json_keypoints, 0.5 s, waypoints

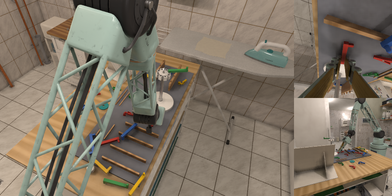R 770 -144 879, 64 0 -77, 1 100 0, 13. Base. Camera 70 -247 1726, 68 15 -72, 24 -97 3
{"arm": {"points": [692.6, -143.6, 971.0, 769.8, -160.6, 879.2, 770.0, -127.7, 879.2]}, "base": [0.0, 0.0, 0.000]}

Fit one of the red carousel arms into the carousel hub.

{"arm": {"points": [692.6, -157.3, 1006.8, 775.9, -163.0, 920.1, 777.0, -143.1, 922.1]}, "base": [0.1, 0.0, 0.000]}
